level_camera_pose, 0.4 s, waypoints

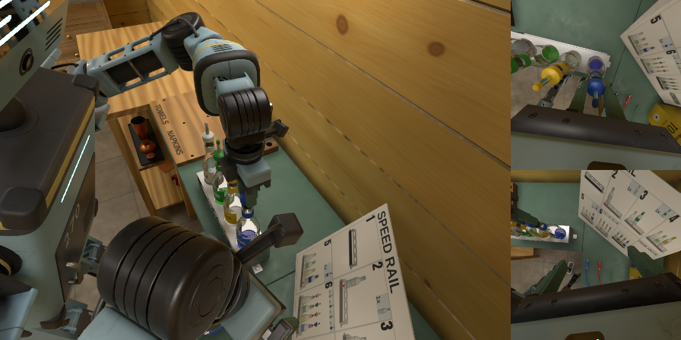R 4 390 146, 31 91 29, 69 0 -73, 110. L -15 476 376, 1 100 1, 45 0 -89, 30. Base. Camera 1578, 0 73 68, 100 -1 0
R501598287531591529569500427110 L496619344501600501545500411030 B500500500

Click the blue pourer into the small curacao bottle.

L497624344501600501545500410000 B500499500
